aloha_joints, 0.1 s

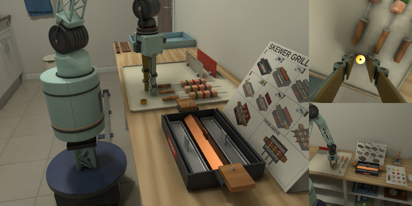R joints 40 21 143 0 16 -53, 370 -285 34, 0 0 -100, 23 -97 0, 38. Torso joints 16. Base. Camera 189 -1305 482, 17 88 -45, 98 -21 -3
[0.697, 0.369, 2.503, 0.004, 0.273, -0.933, 0.22, 0.016, 0.000, 0.000, 0.000]

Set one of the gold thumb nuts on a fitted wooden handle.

[0.697, 0.368, 2.504, 0.004, 0.273, -0.933, 0.00, 0.016, 0.000, 0.000, 0.000]
